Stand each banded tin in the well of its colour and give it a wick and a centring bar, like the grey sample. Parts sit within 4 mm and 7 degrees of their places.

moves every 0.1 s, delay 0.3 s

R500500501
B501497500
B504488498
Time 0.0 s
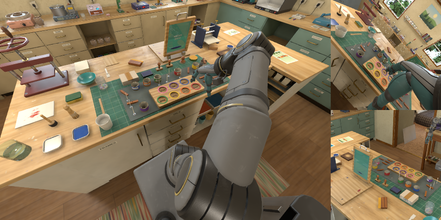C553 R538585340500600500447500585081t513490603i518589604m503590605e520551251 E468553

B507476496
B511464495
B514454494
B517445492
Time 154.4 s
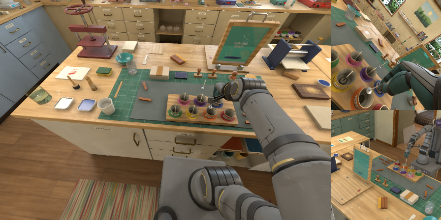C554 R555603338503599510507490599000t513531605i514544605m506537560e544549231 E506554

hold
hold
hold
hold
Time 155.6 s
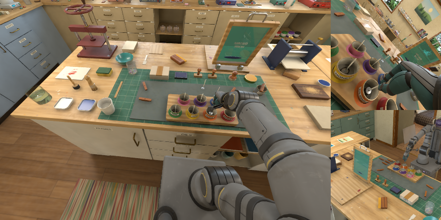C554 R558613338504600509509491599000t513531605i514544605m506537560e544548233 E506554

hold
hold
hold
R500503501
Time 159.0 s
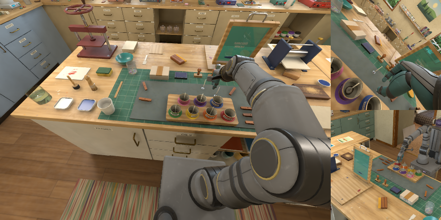C554 R559604366502600504510496599008t512525605i513553606m506537562e544543262 E506554

R502522539500500501500
R502521524
R502518512
R501511504
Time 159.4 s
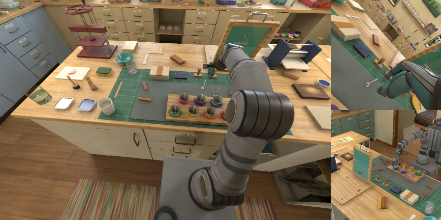C554 R560608386500600500510500600008t512525605i513553606m506537562e543549285 E506554

R500505501
hold
hold
hold
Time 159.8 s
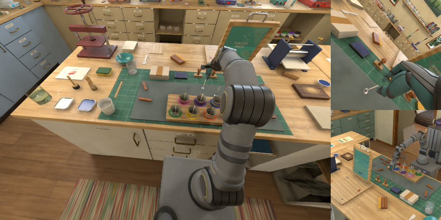C554 R560615393500600500510500600008t512525605i513553606m506537562e543552291 E506554

hold
hold
R501500499
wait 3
R501503500
R501508499
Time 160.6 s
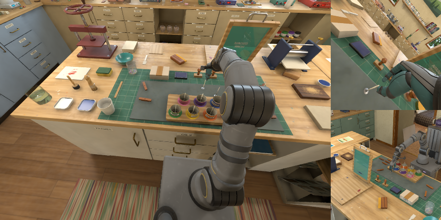C554 R560615393500600500510500600008t512525605i513553606m506537562e543552291 E506554

R501514499
R501517499
R501515500
R501511500
R501506500
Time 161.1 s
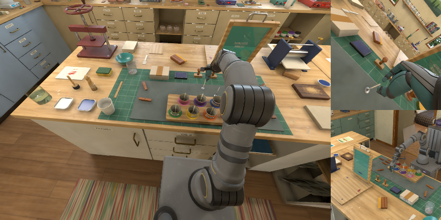C554 R560617392500600500510500600008t512525605i513553606m506537562e544553292 E506554

hold
hold
hold
hold
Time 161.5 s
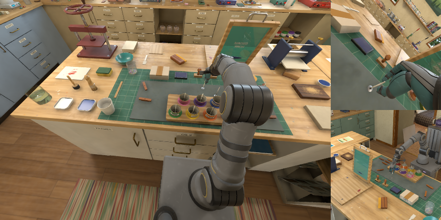C554 R560622392500600500510500600008t512525605i513553606m506537562e544553293 E506554

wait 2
Rt500506500i500494500
hold
Rt501506500i501494500
Rt500506500i501494500
Rt500505500i501494500
Rt500505500
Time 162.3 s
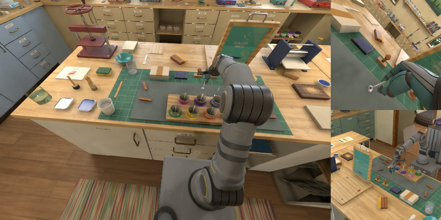C554 R560622392500600500510500600002t512528605i513549606m506537562e544553293 E506554

Rt500501499i500497499
Ri500498499m500500499
hold
hold
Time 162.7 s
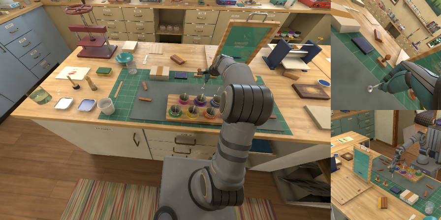C554 R560622392500600500510500600000t513533605i514545606m506537562e544553293 E506554

hold
hold
R500499500
R500498500
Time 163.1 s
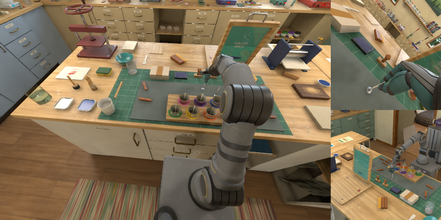C554 R560622392500600500510500600000t512532604i514544605m506537561e544553293 E506554

R500497500
Rt501502500
hold
hold
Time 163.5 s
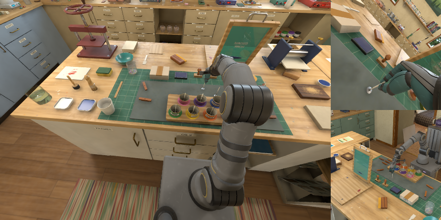C554 R560622392500600500510500600000t512532604i514544605m506537561e544553293 E506554

hold
R501501500
R501502500i500499500
Rt500501500
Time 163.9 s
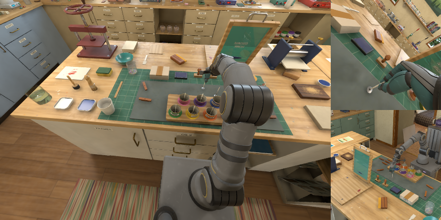C554 R560621392500600500510500600000t513532605i514545605m506537561e544553292 E506554

Rt500499500i500500499
Rt500498500i500501500
Rt500497500i500502500
Rt500497500i499503500
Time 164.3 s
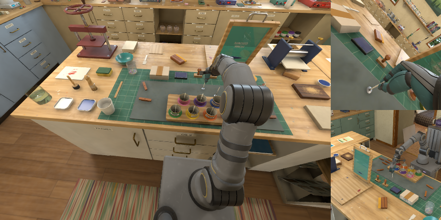C554 R560622392500600500510500600000t513532605i514545606m506537561e544553293 E506554

Rt500494500i499508500m500500501
Ri499507500
hold
hold
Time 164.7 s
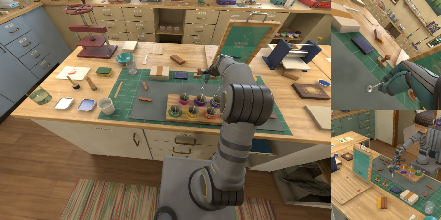C554 R560622392500600500510500600000t513530605i514547606m506537561e544553293 E506554

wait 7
R499500499
R498500498t500504500i501497500
Rt500507500i501494500
hold
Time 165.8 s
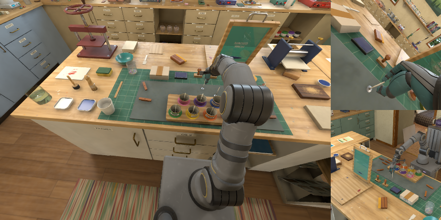C554 R560622392500600500510500600008t513525605i513553606m506537562e544553293 E506554

Rt500506500i501494500
Rt500506500i501494500
Rt500506499i501494499
Rt500502499i500498499
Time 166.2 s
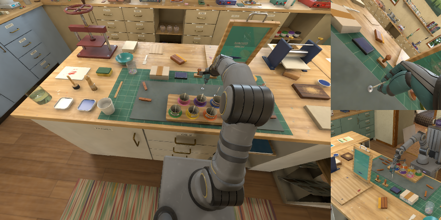C554 R560622392500600500510500600000t513530605i514549606m506537562e544553292 E506554

Rm500500499
hold
hold
hold
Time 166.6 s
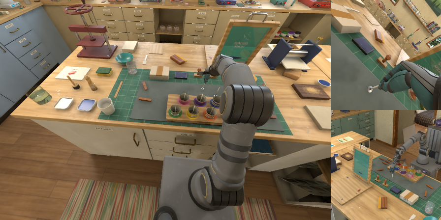C554 R560622392500600500510500600000t513533605i514545606m506537562e544553292 E506554

R501499500
R501498500
hold
R500497500
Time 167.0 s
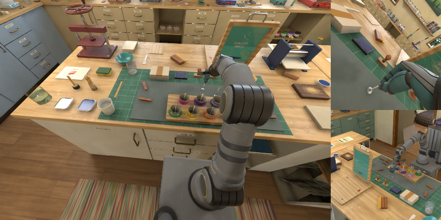C554 R560622392500600500510500600000t513533605i514546606m506537561e544553292 E506554

R500498500
hold
hold
R501501500
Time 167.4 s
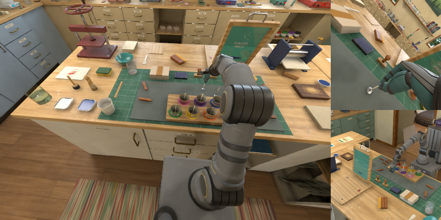C554 R560622392500600500510500600000t513533605i514546606m506537561e544553292 E506554

R501503500
Rt500501500i500499500
Rt500499500i500501500
Rt500498500i500501500
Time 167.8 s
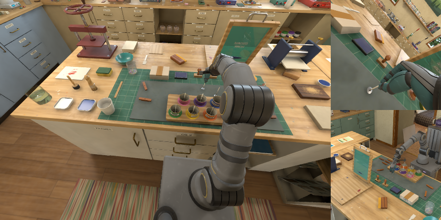C554 R560621392500600500510500600000t513533605i514546606m506537561e544553292 E506554

Rt500498500i500502500
Rt500497500i500503500
Rt500494500i499506500
Rt500494500i499506500m500500501
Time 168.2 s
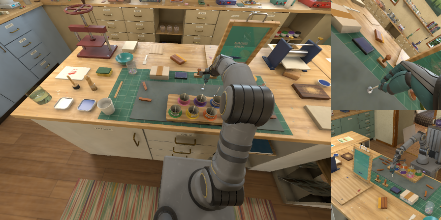C554 R560622392500600500510500600000t513532605i514547606m506537561e544553292 E506554

hold
hold
hold
hold
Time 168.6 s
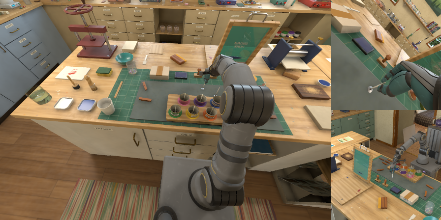C554 R560622392500600500510500600005t512527605i513552606m506537561e544553292 E506554

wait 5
R501500499
Rt500504500i500496500
Rt500506500i500494500
R501499499t500506500i501493500
Rt500506500i501493500
Rt500505500i501493499
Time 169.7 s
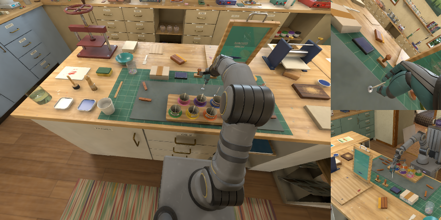C554 R560622391500600500510500600007t512526605i513553606m506537562e544553292 E506554

R501500500t500506500
Rt500502499i500497499
Rm500500499
hold
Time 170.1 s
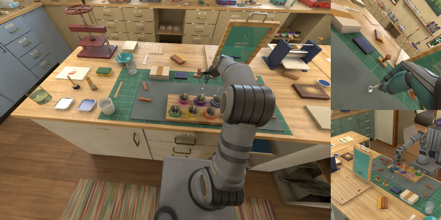C554 R560622391500600500510500600000t513532605i514546606m506537562e544553292 E506554

hold
hold
R502491497
R503482491
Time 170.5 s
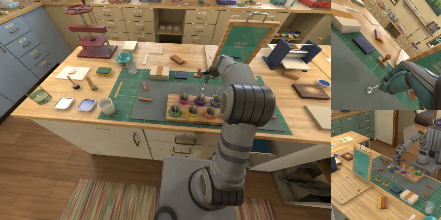C554 R560622391500600500510500600000t512532605i514545606m506537562e544553292 E506554

R508472478
R512467465
R517466452500500499500
R519468445
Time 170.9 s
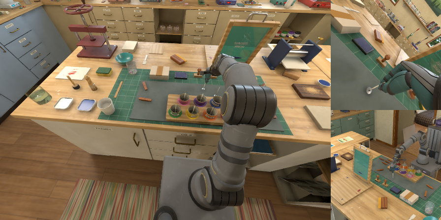C554 R560620390500600500510500600000t512532605i514545606m506537561e544552290 E506554

R520474441500499498500
R520482442
R516500454
R511517470
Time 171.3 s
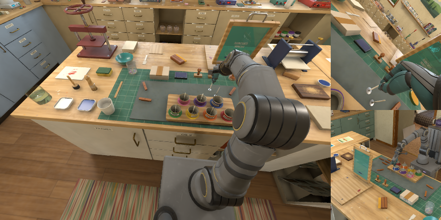C554 R565609376501600501510499600000t512532605i514545606m506537561e544545276 E506554

R506525486
R503523495
R501514499
hold
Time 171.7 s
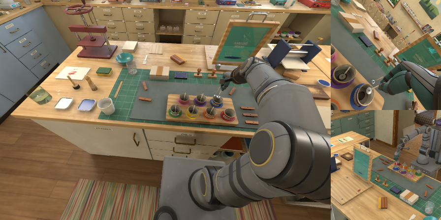C554 R571607360502600501509498600000t512532605i514545606m506537561e545543261 E506554

hold
hold
hold
hold
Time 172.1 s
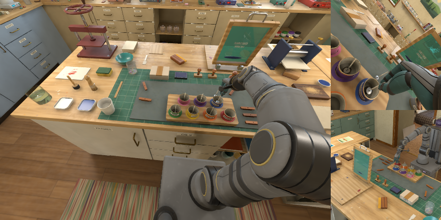C554 R572613358502600501509499600000t512532605i514545606m506537561e545543261 E506554

hold
R500500500504500500500
R500500500507500500500
R500503499508500500500
R501505499506500500500
R501508500
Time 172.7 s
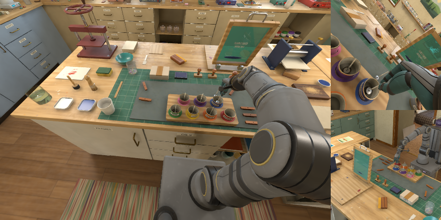C554 R572613358502600502509498600000t512532605i514545606m506537561e545543261 E506554

R501510500
R500511501
R500510500
R500508500
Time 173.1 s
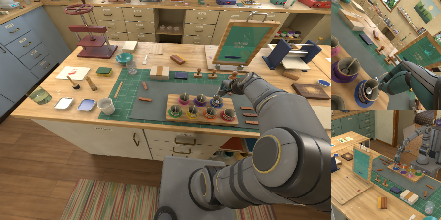C554 R572614358502600509509490599000t512532605i514545606m506537561e545543259 E506554

R501505500
R501503501
hold
hold
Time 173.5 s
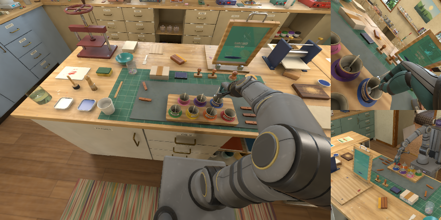C554 R571617358502600510509490599000t512532605i514545606m506537561e545543260 E506554

hold
R500499500t501501500i500499500
hold
Rt500499500i500501500
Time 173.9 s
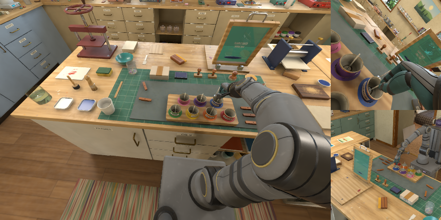C554 R572618358502600510509490599000t512532605i514545606m506537561e545543260 E506554

R501499501
R501498501t500498500i500502500
R501496501t500497500i500505500
R500489500t500494499i498512500
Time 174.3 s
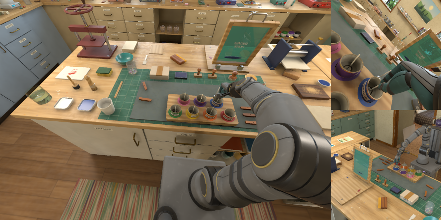C554 R571618358502600510509490599000t513532605i514545606m506537561e545543260 E506554

R500481501500501500500t500494499i498512499m500500501
R502470506500502500500t500497500i499507499
R504465513499503500500
R508478528495505501500
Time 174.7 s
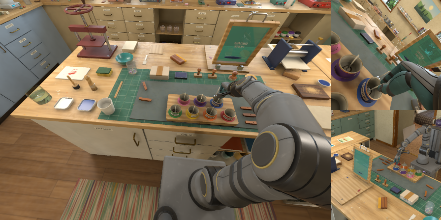C554 R572617358502600509509490599002t513528605i514547607m506537561e545543260 E506554

R511498540490508503500i500499500
R512516544491508503500
R510522537495507502500
R507520524499505500500
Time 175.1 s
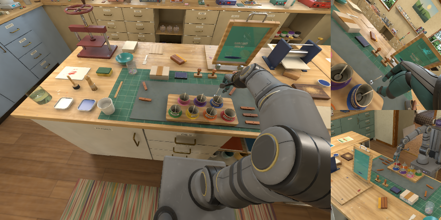C554 R573606362502600508512492599009t513525605i513554606m506537562e545543261 E506554

R504516514
R502510507
R501505503501501500500
R501501501
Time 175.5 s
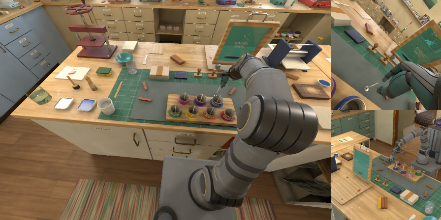C554 R576612374500600499521501598008t513525605i513553605m506537562e546546277 E506554

hold
hold
R501503500
R501508500
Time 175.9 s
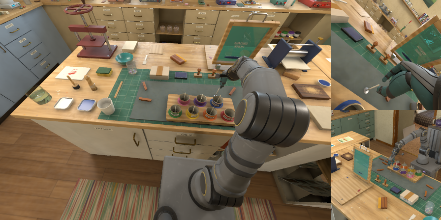C554 R576615376500600500522500598008t513525605i513553605m506537562e546547280 E506554

R501514499
R501517500
R501516500
R501512500
hold
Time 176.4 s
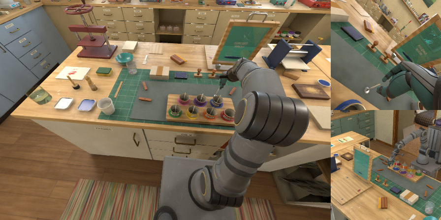C554 R577617376500600500522500597008t513525605i513553605m506537562e546547280 E506554

hold
hold
hold
hold
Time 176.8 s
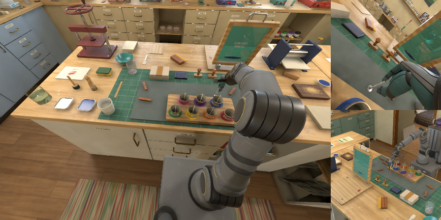C554 R577622376500600500522500597008t513525605i513553605m506537562e547548281 E506554

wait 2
R500500501
Rt500504500i500497500
R499500501t500506500i501495500
Rt500506500i501494500
Rt500506500i501494500
Rt500506500i500494500
R501500500t500506500i501494500
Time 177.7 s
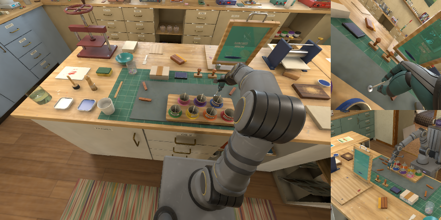C554 R576622376500600500522500597002t513529605i513550606m506537562e547548282 E506554

Rt500502499i500498499
Rm500500499
hold
hold
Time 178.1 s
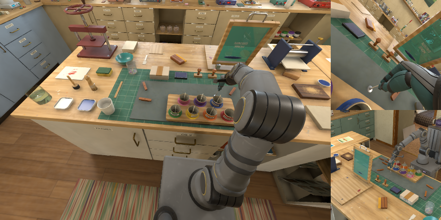C554 R576622376500600500522500597000t512533605i514546606m506537562e547548282 E506554

hold
R500492500
R500482500
R501467499
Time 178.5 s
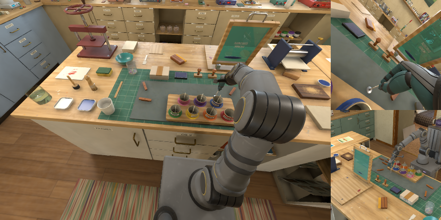C554 R577622376500600500522500597000t512533604i514546606m506537561e547548282 E506554

R501456495
R502450485500501499500
R503451473500503499500
R505461458501504499500
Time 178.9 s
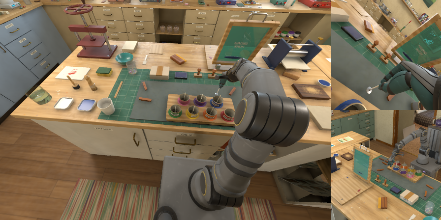C554 R577615376500600500522500598000t512533604i514546606m506537561e546547280 E506554

R507475447501505499500
R508491441501506499500
R508503439500506498500
R507515442500505498500
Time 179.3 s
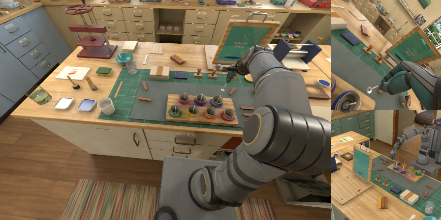C554 R578600366501600501525498597000t512533604i514546606m506537561e545544269 E506554

R506523448500504498500
R505529460500504499500
R503531474
R502527486
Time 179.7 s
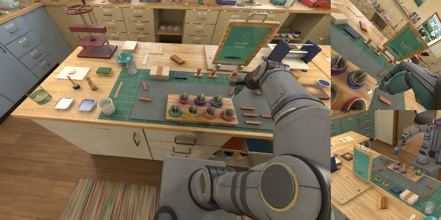C554 R580601345503600503532496595000t512533604i514546606m506537561e544544249 E506554

R501521494
R501512498
hold
hold
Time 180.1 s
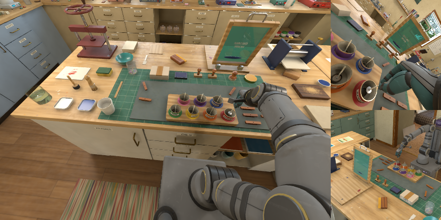C554 R581610336504600503534496594000t512533604i514546606m506537561e542545240 E506554

hold
hold
hold
R501500502
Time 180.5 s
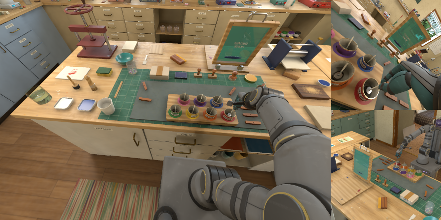C554 R581613336504600503534496594000t512533604i514546606m506537561e542545240 E506554

hold
hold
R500500501
R500500501
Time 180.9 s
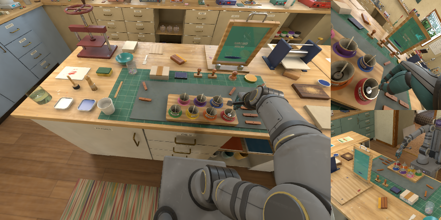C554 R581613336504600503534496594000t512533604i514546606m506537561e542545240 E506554

hold
hold
hold
hold
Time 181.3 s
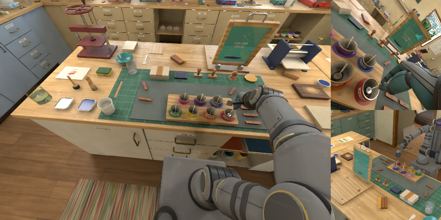C554 R581613336504600503534496594000t512533604i514546606m506537561e542545241 E506554

hold
R500503501501500500500
R500505501503500500500
R500509501
